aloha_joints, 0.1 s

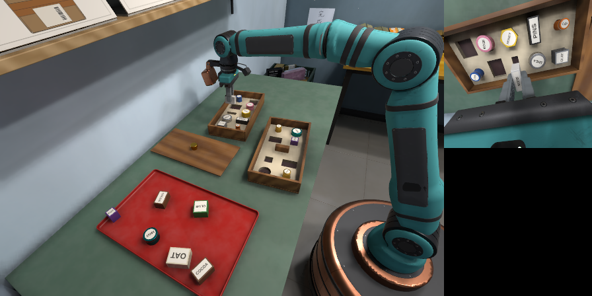R joints 28 18 80 0 81 -19, 750 -371 104, 0 1 -100, 17 99 1, 15. Base. Camera 575 490 584, 20 -72 -66, -98 -20 -7
[0.496, 0.321, 1.401, 0.006, 1.418, -0.326, 0.13, 0.000, 0.000, 0.000]

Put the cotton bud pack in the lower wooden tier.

[0.500, 0.325, 1.417, -0.001, 1.397, -0.330, 0.00, 0.000, 0.000, 0.000]
